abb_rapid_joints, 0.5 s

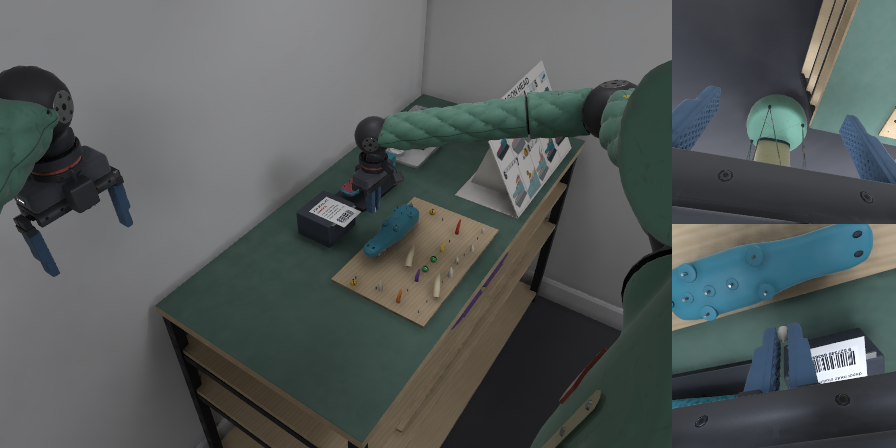R joints 62 67 -77 90 79 -76 27, 759 -575 110, 0 0 -100, 7 100 0, 9. L joints 101 38 -88 100 100 -97 63, 783 115 499, 0 0 -100, 0 -100 0, 110. Torso joints 769. Base. Camera 153 374 1007, 46 -60 -65, -81 -58 -4
T_ROB_R: MoveAbsJ [61.7,67.0,-77.2,89.6,79.0,-76.3,26.5], vmax, fine, tool0;
T_ROB_R: g_MoveTo 9.0;
T_ROB_L: MoveAbsJ [100.8,37.5,-87.7,99.8,99.6,-97.1,63.0], vmax, fine, tool0;
T_ROB_L: g_MoveTo 110.0;
Set_torso [768.6];
Set_base [0.0,0.0,0.0];

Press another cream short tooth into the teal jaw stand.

T_ROB_R: MoveAbsJ [65.7,59.4,-76.5,68.9,80.9,-78.0,12.8], vmax, fine, tool0;
T_ROB_R: g_MoveTo 0.0;
T_ROB_L: MoveAbsJ [100.8,37.6,-87.7,99.9,99.7,-97.1,63.1], vmax, fine, tool0;
